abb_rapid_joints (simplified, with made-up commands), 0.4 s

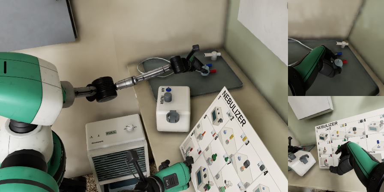R joints 45 73 -31 138 45 -36 94, 502 -99 145, 26 79 -55, 96 -16 23, 32, tips 15 15 125, 15 79 125, 6 44 74, -10 40 66, -21 39 60. L joints 67 32 -25 58 -3 -64 113, 776 483 49, 76 0 -65, 0 -100 0, 17, tips 15 -24 124, 15 -69 125, 7 -44 65, -10 -41 57, -22 -41 52. Torso joints 174. Base. Camera 363 -643 867, 8 77 -64, 99 -15 -7
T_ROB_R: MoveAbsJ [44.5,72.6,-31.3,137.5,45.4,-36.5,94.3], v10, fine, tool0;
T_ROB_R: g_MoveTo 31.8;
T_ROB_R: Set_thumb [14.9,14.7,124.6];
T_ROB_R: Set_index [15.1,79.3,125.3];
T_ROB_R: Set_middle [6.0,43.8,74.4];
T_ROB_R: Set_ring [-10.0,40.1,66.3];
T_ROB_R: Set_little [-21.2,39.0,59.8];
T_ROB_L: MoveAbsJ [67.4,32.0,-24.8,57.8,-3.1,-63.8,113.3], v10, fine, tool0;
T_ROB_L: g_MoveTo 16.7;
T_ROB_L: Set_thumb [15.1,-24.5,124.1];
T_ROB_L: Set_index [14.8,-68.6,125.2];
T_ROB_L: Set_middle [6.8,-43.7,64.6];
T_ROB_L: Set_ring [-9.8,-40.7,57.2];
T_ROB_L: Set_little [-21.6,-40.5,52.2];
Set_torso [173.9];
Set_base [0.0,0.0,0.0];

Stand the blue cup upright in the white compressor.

T_ROB_R: MoveAbsJ [54.5,69.3,-36.8,134.3,52.3,-39.9,72.6], v100, fine, tool0;
T_ROB_R: g_MoveTo 33.3;
T_ROB_R: Set_thumb [15.0,14.2,124.6];
T_ROB_R: Set_index [15.2,79.8,125.3];
T_ROB_R: Set_middle [6.0,43.9,74.5];
T_ROB_R: Set_ring [-10.1,40.1,66.4];
T_ROB_R: Set_little [-20.5,39.1,59.9];
T_ROB_L: MoveAbsJ [70.3,32.2,-21.9,62.4,4.8,-67.4,105.4], v150, fine, tool0;
T_ROB_L: g_MoveTo 1.7;
T_ROB_L: Set_thumb [16.2,-41.2,120.1];
T_ROB_L: Set_index [17.1,-52.4,121.0];
T_ROB_L: Set_middle [6.8,-44.7,62.8];
T_ROB_L: Set_ring [-10.3,-42.0,56.1];
T_ROB_L: Set_little [-21.3,-40.6,52.2];
